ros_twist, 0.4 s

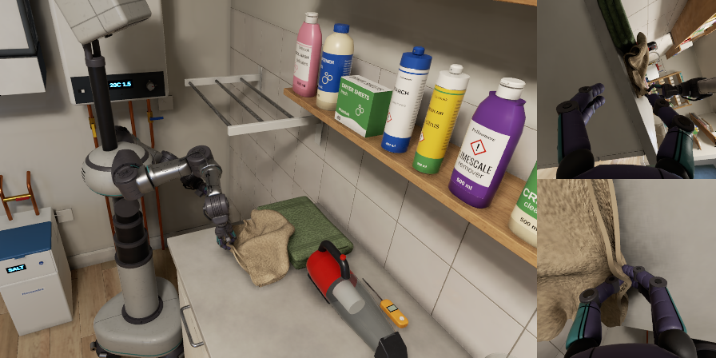R 263 -447 23, 21 0 -98, -98 0 -21, 0, tips 0 -5 96, 8 0 96, -8 5 97. L 321 -176 23, 38 -92 -8, -43 -25 87, 45, tips 0 29 96, 8 -28 97, -8 -28 97. Camera -66 -1328 843, 40 76 -51, 90 -43 6

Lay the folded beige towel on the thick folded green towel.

right_twist: {linear: {x: -0.031, y: 0.007, z: 0.000}, angular: {x: 0.00, y: 0.00, z: 0.00}}
right_gripper: {position: 0.000}
right_thumb: {thumb_x: 0.000, thumb_y: 0.000, thumb_z: 0.000}
right_index: {index_x: 0.000, index_y: 0.000, index_z: 0.000}
right_middle: {middle_x: 0.000, middle_y: 0.000, middle_z: 0.000}
left_twist: {linear: {x: 0.000, y: 0.000, z: 0.000}, angular: {x: 0.00, y: 0.00, z: 0.00}}
left_gripper: {position: 0.046}
left_thumb: {thumb_x: 0.000, thumb_y: 0.000, thumb_z: 0.000}
left_index: {index_x: 0.000, index_y: 0.000, index_z: 0.000}
left_middle: {middle_x: 0.000, middle_y: 0.000, middle_z: 0.000}
